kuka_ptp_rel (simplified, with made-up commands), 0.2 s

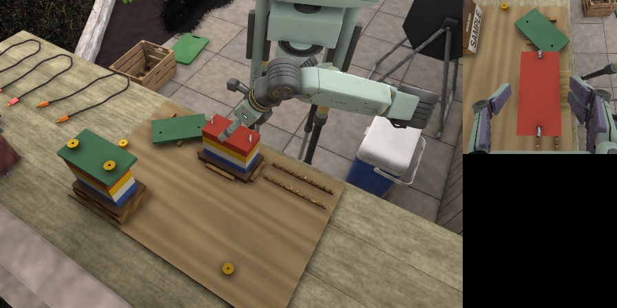R joints -61 101 57 129 43 81 32, 492 -145 172, -16 -47 -87, -94 33 0, 90. Torso joints 617. Base. Camera 1076 -22 824, -59 -13 -80, -21 98 0

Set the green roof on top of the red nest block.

PTP_REL {A1 2.01, A2 3.97, A3 -0.13, A4 1.14, A5 -0.02, A6 -3.67, A7 -6.53}
GRIP(116.9)
